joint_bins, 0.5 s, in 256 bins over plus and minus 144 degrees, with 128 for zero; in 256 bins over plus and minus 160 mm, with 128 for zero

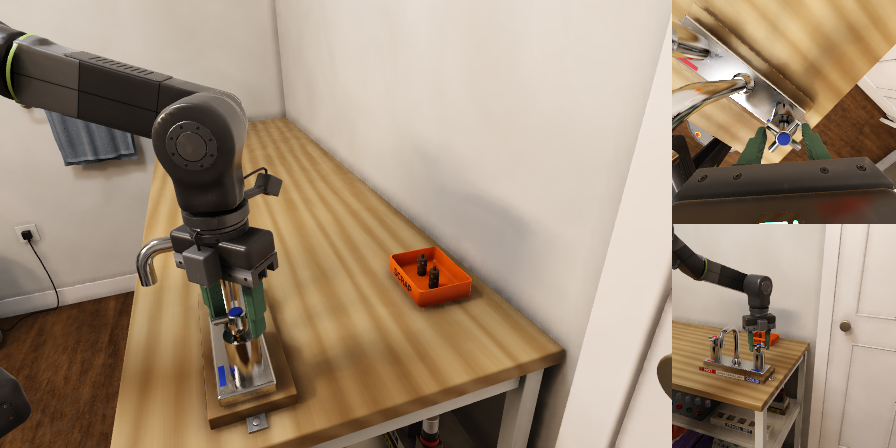R joints 57 38 71 0 71 118, 302 -503 940, 0 -1 -100, 8 -100 1, 50. Torso joints 378. Camera 23 -834 1262, 76 49 -44, 52 -85 -5

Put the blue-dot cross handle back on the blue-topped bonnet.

128 127 126 128 131 128 185 128
